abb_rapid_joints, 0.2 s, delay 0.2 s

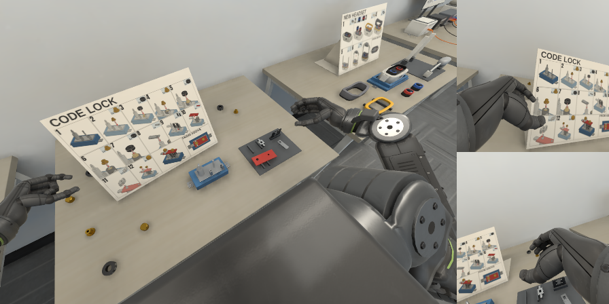R joints -50 29 67 134 108 -50 22, 311 -393 222, 50 73 -46, 86 -48 18, 42, tips 13 13 105, 18 68 105, 3 68 105, -10 68 102, -24 71 92. L joints -10 50 10 133 61 -50 62, 453 218 177, 24 -79 -56, -96 -26 -5, 19, tips 13 -17 105, 13 -60 105, 5 -37 62, -8 -33 56, -18 -33 50. Torso joints 690. Base. Camera 112 -37 549, 48 -29 -82, -52 -86 0
T_ROB_R: MoveAbsJ [-49.6,28.7,67.1,133.5,107.5,-50.3,22.1], vmax, fine, tool0;
T_ROB_R: g_MoveTo 41.9;
T_ROB_R: Set_thumb [12.7,13.5,104.6];
T_ROB_R: Set_index [17.5,68.2,105.5];
T_ROB_R: Set_middle [3.4,67.7,105.4];
T_ROB_R: Set_ring [-10.4,68.3,102.3];
T_ROB_R: Set_little [-23.5,70.6,91.7];
T_ROB_L: MoveAbsJ [-9.5,50.0,10.4,133.3,61.4,-49.5,62.4], vmax, fine, tool0;
T_ROB_L: g_MoveTo 19.2;
T_ROB_L: Set_thumb [12.9,-16.9,104.6];
T_ROB_L: Set_index [13.1,-60.4,105.3];
T_ROB_L: Set_middle [4.9,-36.9,62.1];
T_ROB_L: Set_ring [-8.4,-33.4,55.8];
T_ROB_L: Set_little [-18.0,-32.8,50.1];
Set_torso [690.0];
Set_base [0.0,0.0,0.0];

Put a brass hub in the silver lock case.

T_ROB_R: MoveAbsJ [-48.2,44.7,61.2,128.2,113.7,-64.3,14.1], vmax, fine, tool0;
T_ROB_R: g_MoveTo 45.1;
T_ROB_R: Set_thumb [12.7,10.1,104.7];
T_ROB_R: Set_index [17.5,68.1,105.5];
T_ROB_R: Set_middle [3.4,68.7,105.4];
T_ROB_R: Set_ring [-10.5,68.1,102.3];
T_ROB_L: MoveAbsJ [-30.9,51.5,19.6,127.6,66.3,-43.7,41.1], vmax, fine, tool0;
T_ROB_L: g_MoveTo 15.4;
T_ROB_L: Set_thumb [12.9,-19.3,104.5];
T_ROB_L: Set_index [12.5,-60.0,105.1];
T_ROB_L: Set_middle [4.9,-36.9,62.7];
T_ROB_L: Set_ring [-8.4,-34.4,55.8];
T_ROB_L: Set_little [-17.0,-32.8,50.1];
